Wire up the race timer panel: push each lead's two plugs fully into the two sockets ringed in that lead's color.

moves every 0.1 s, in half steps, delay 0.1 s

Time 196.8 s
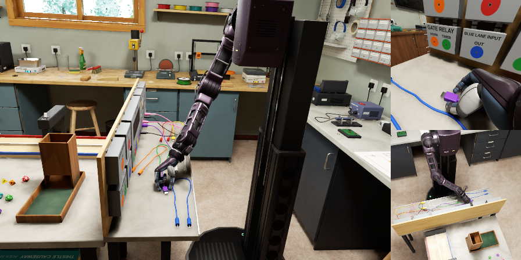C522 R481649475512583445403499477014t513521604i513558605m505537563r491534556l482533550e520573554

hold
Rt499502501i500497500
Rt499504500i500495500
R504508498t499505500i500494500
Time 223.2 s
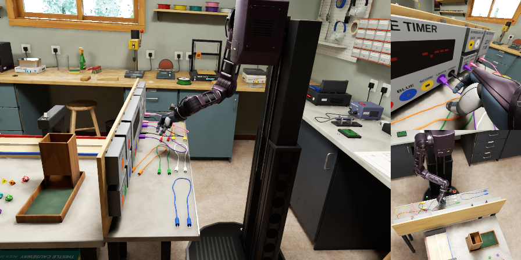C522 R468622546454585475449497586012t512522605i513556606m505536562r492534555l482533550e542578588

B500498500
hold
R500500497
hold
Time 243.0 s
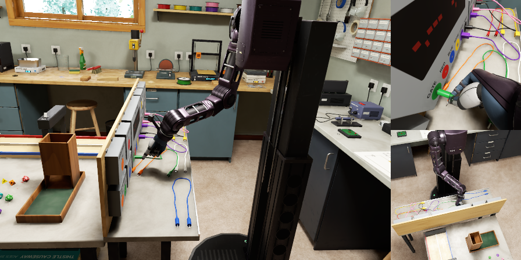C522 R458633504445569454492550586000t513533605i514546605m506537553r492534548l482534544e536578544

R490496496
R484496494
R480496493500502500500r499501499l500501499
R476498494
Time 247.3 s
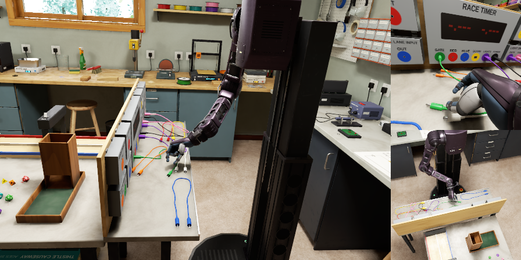C522 R485641512470582451410493544011t513523604i513556605m506536562r491534556l482532550e546575575

R498506496
hold
hold
hold
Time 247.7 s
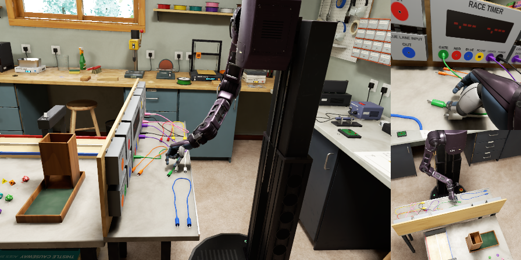C522 R484643511471582451409492540011t513523604i513556605m506536562r491534556l482532550e546575574

R499502492501496501500
R499506483501492501500
R498512472500486500500
R498516469500484500500
R497520473500486500500
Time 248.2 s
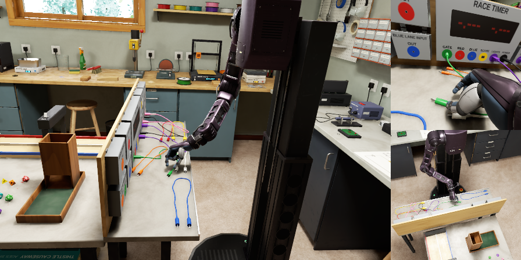C522 R485644508473583450407491535011t513523604i513556605m506536562r491534556l482532550e544576573

R499522483
R501524490
R500520494
R498512496
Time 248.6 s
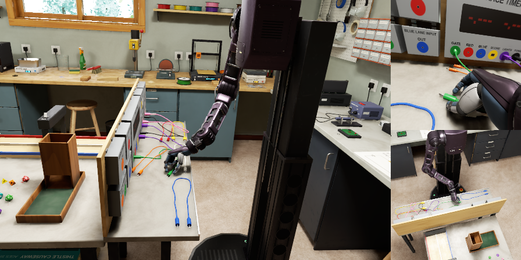C522 R484648505476582449405491530011t513523604i513556605m506536562r491534556l482532550e543577569

hold
Rt497498501
Rt496497501
Rt495496501
R497508497t496502501i500495500
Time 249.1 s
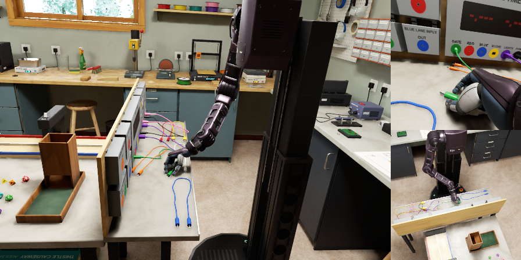C522 R484649504476582448405491530008t516525604i513556605m506536562r491534556l482532550e543577568

R496512499t497502500
Rt497503500i500494500
R494512500t496503500i501494500
Ri501494500
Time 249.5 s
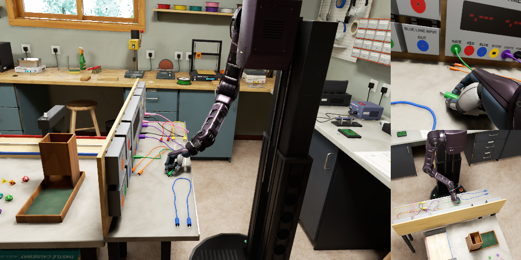C522 R484649504476582448405491530004t517528604i513552606m506536562r491534556l482532550e542577568

Rt495502500i500496500
R497506500t496504498i501493497l501500499e493500502
R499496504t496510496i501488495m500500498r500500497l501500498
R502476507501502499500t497515495i502484493m500500497
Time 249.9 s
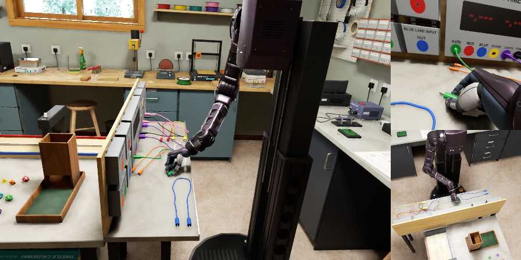C522 R484649504476582448405491530003t517528604i514549606m506536562r491534555l482532550e542577568

R503450505499506499500l501500498
R502426491494512498500t500510497i501491497m500500497r500500498l501500498
R498408472490520494500t501508497i502492497m500500497r500500498e503496511
R495396458488526489500t501510497i502491497r500500498l500500498e500502494
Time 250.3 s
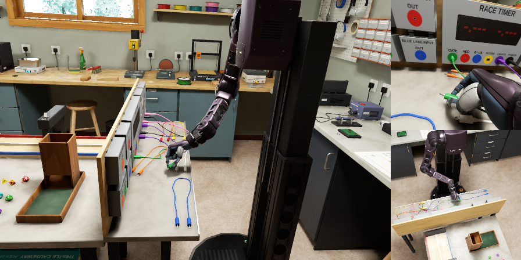C522 R484638504475581448407493535002t514528604i513548605m506536558r492534552l483532547e543576573

R493392451487528488500t501512496i502489496m500500497r500500498l500500498e501506477
R494396455488528489500t501513495i502488495r500500498e505510464
R496404456488526492500t501514495i502486494m500500498r500500498l500501498e518514449
R495424466490520494500m500500498r500501498e529514446
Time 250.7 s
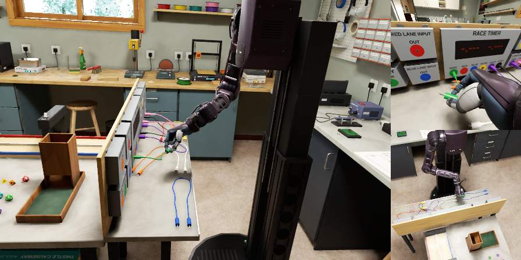C522 R483617496471579446415504552002t515529604i514549605m506537555r492534550l482533545e544577570

R497448476493514496500m500501498e530510454
R499472486497508497500t502514495l500501499e520506472
hold
Rt501512496i501489496r500501499
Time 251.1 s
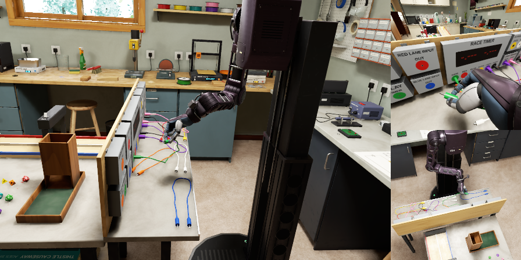C522 R482607492468577445420509559002t516528604i514548605m506537553r492535548l482534544e549579561

R499500499t501507498i501493498l500501499
Rt500506499i501495499l500501500
Rm500500501 B500501500
Ri501494498r500500501l500500501 B500506500
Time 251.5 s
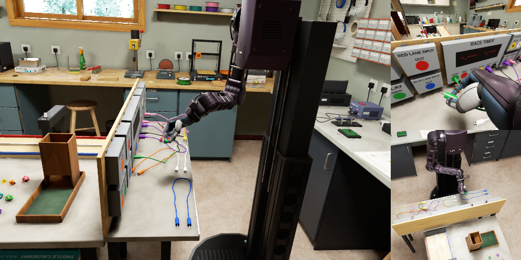C522 R482607492468577445420509559003t516528604i513549606m506538553r492535548l482535543e549579560

B500516500
B501529500
B501540501
B501550501
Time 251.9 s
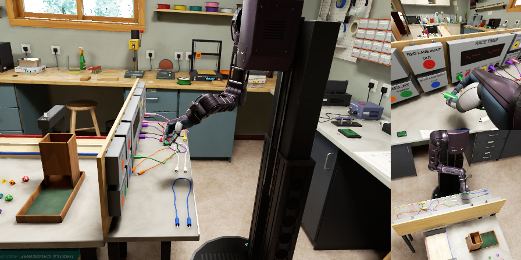C522 R483607484468577445420509559003t516528605i513549606m506538554r492535549l481535544e549579554

B501557501
B501563501
B501565501
B501566501
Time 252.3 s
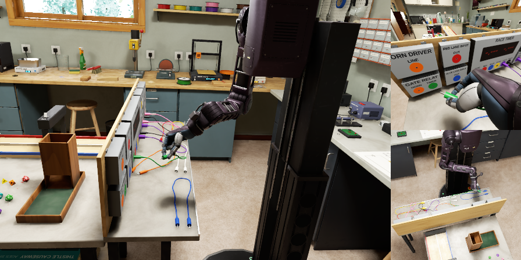C522 R484607458468577445420509559003t516528605i513549606m506538554r492535549l481535544e550579530

B501563501
B501561501
B501555501
B501547501
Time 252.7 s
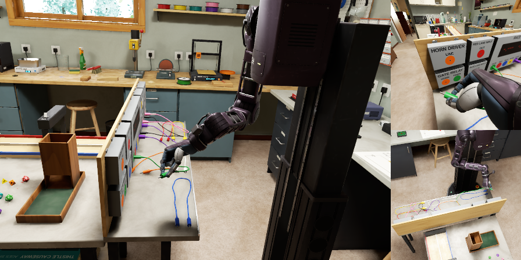C522 R486607430469578445420509559003t516528605i513549606m506538554r492535549l481535544e552579503

B501537501
B501526500
B500515500
hold
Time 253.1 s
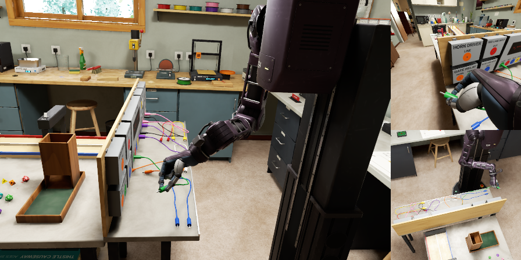C522 R487607415469578445420509559003t516528605i513549606m506538554r492535549l481535544e553579486

hold
hold
hold
hold
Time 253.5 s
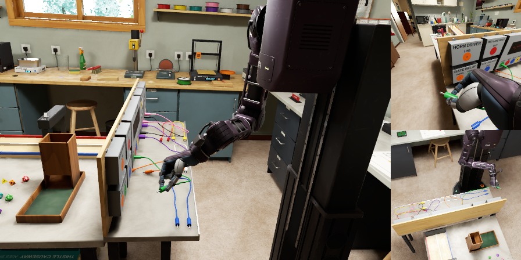C522 R487607416469577445420509559003t516528605i513549606m506538554r492535549l481535544e553579484

hold
hold
hold
R501500490500498500500
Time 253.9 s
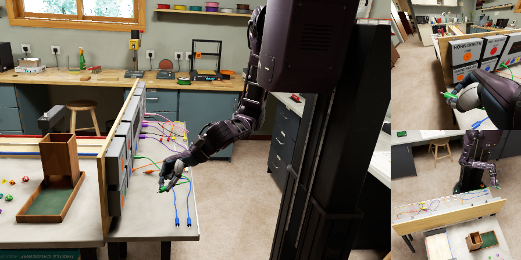C522 R487607415469577445420509559003t516528605i513549606m506538554r492535549l481535544e553579484

R503500479
R505500459500494500500
R507500444500492500500
R508500437500490500500
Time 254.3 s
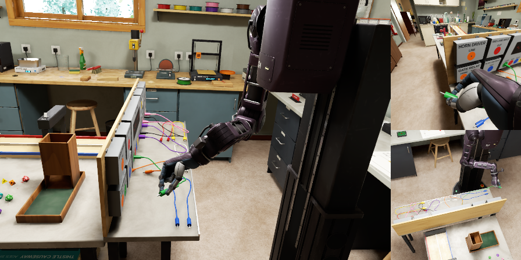C522 R488607410470577444418509556003t516528605i513549606m506538554r492535549l481535544e553579481

R509500436500490500500e488500457
R509500436500490500500e485500457
R508500440500492500500e488498457
R507500453500494500500e492498466
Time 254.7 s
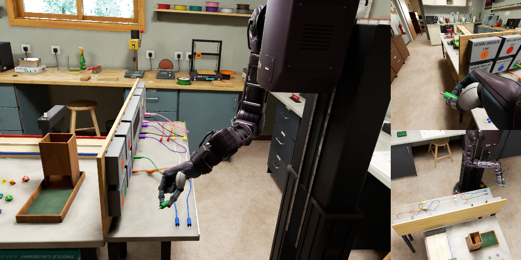C522 R490608397474577442414509551003t516528605i513549606m506538554r492535549l481535544e551579473

R504498469500496500500
R502500483
R501500493500498500500
hold
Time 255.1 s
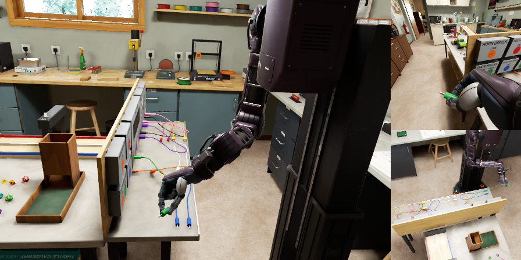C522 R491607392475577442413509549003t516528605i513549606m506538554r492535549l481535544e550579468

hold
hold
R499502507499504499500
R497506521496510496500
R493512542493518493500
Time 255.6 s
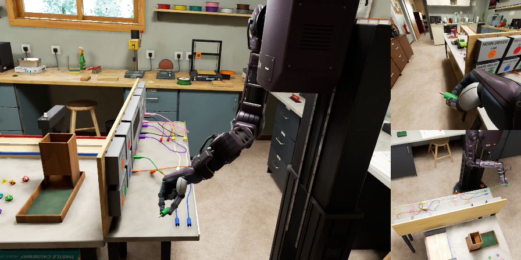C522 R491607392475577442413509549003t516528605i513549606m506538554r492535549l481535544e550579468

R491516559491524492500
R490518571488530489500
R489520579487534488500e522500538
R488522583487536488500e521500537
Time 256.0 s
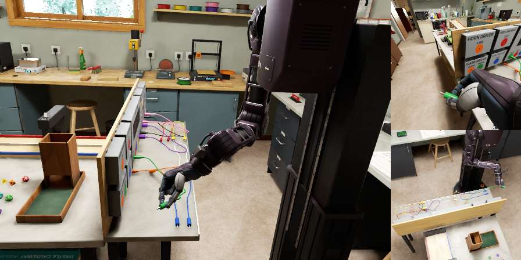C522 R489610403470575441423517561003t516528605i513549606m506538554r492535549l481535544e554579473

R486522582488536487500e520498534
R488522580488536487500e522498530
R488522580487536488500e522496530
R488522583487536488500e519496530
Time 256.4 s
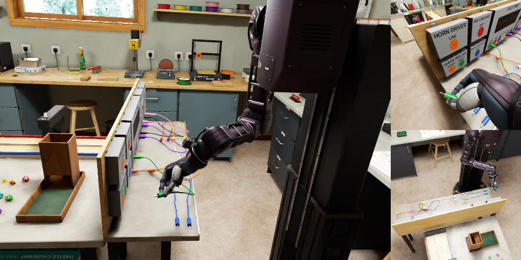C522 R486614419463572442442530575003t516528605i513549606m506538554r492535549l481535544e558579480

R488520580487534488500e516496527
R486522579489534488500e511496523
R482524575489534488500e507496519
R471534563488532489500
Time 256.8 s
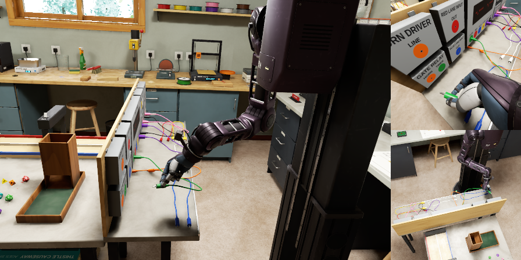C522 R484618436455570445464542583003t516528605i513549606m506538554r492535549l481535544e562578486

R459542546488528489500
R451548526491522492500t501507498i501493498m500500501
R448546513493518493500t501508497i501491497
R451538502496512496500t501510497i501490497m500500499r500501499l501500499
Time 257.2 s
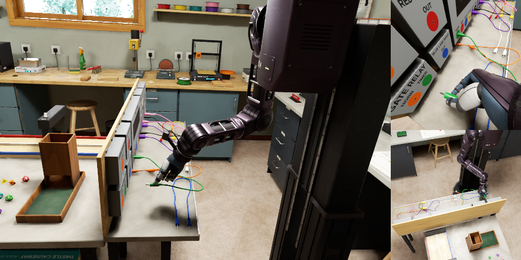C522 R477625446450569448482550585003t516528605i513549606m506538554r492535549l481535544e558578486

R455526500497508497500t501511496i502489496
R463514497t500512495i502487495
R473504497t501513495i503486495e471500496
R484500497t500509497i502491497r499500499
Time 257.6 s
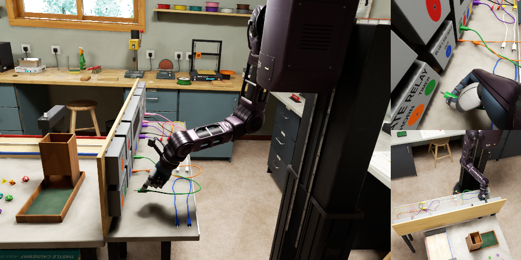C522 R467632447448569450490553584002t517529604i513549605m506538553r492536548l482535543e550579481

Rt499505498i501494498
R500500497t499505499r499500500
Rm500500501r500500501l500500501
hold
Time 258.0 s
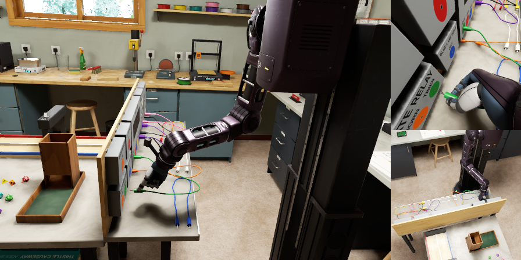C522 R465632447448569450490553584002t517528604i514549606m506537553r491536547l482535543e548579481

hold
R494498500
R490498502501498499500
R487498502
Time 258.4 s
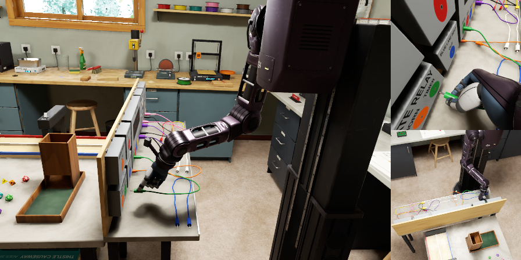C522 R464632447448569450490553584003t517528604i513549605m506537554r491536548l482535544e548579481

R487498499500498497500
R489498498
R491498498
R494500498
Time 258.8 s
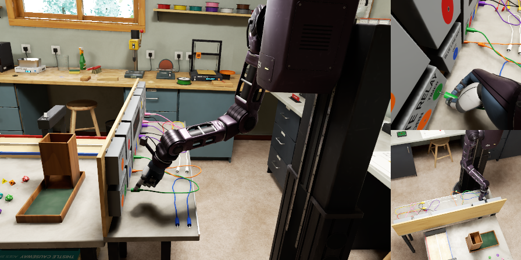C522 R462632448449570449490553584003t517528604i513549605m506537554r491536548l482535544e545579481

R494500498
R491500498
R491498498
hold
